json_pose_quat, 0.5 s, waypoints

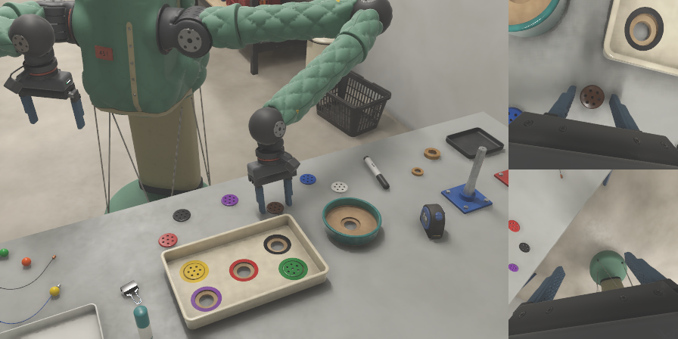R 637 73 228, 0 0 -100, 0 -100 0, 110. L 597 592 16, 21 15 -97, 57 -82 0, 62. Camera 1531 729 852, -78 -16 -61, -20 98 -1
{"right": {"position": [0.637, 0.073, 0.228], "rotation": [0.001, 1.000, 0.000, -0.001], "gripper": 0.110}, "left": {"position": [0.597, 0.592, 0.016], "rotation": [0.039, -0.946, -0.298, -0.125], "gripper": 0.062}}

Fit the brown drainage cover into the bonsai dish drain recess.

{"right": {"rotation": [0.001, 1.000, 0.001, -0.002]}, "left": {"position": [0.598, 0.592, 0.020], "gripper": 0.039}}
